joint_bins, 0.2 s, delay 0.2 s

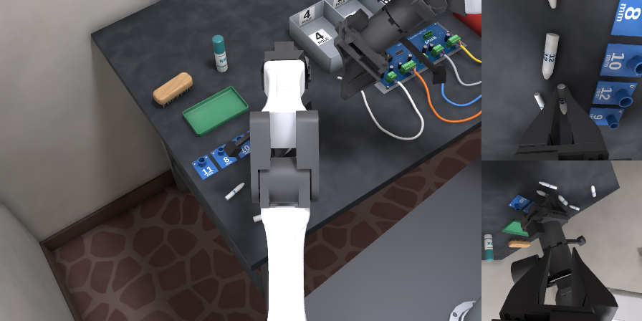R joints 22 -4 111 35 62 -4, 362 -95 201, 32 64 -70, -65 69 33, 27. L joints 40 56 59 62 86 -47, 435 13 14, 0 -10 -100, 100 6 0, 9. Camera -61 392 963, 47 -28 -84, -61 -79 -8

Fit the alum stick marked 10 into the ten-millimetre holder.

126 134 129 115 122 126 93 121 121 128 135 113 122 13
